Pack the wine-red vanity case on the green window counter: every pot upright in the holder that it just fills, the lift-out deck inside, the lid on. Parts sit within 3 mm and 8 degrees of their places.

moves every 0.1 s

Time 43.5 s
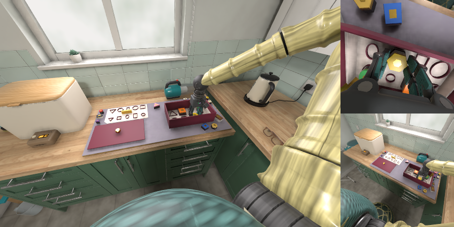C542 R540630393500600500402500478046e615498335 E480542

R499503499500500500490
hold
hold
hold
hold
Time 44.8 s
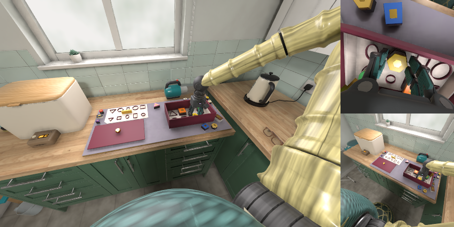C542 R540630393501600500402501478054e615498336 E480542

hold
R499493500
R499484500
R498473500e508493487
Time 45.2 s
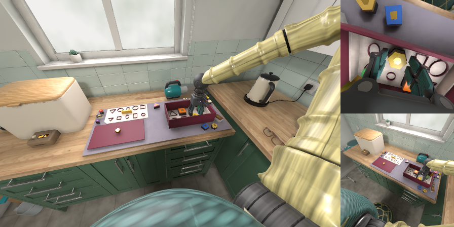C542 R540626393501600500402501478054e615497334 E480542

R498465500e510492484
R497464500e507491484
R493467500500499500500e501490488
R482475501e490490498
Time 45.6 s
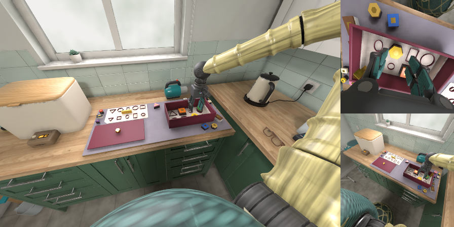C542 R538611393500600501403500477054e618493327 E480542

R469484503500499500478e478490508
R458493504500498500500e467491517
R451497504e460492522
R446499504500498500500e456493523
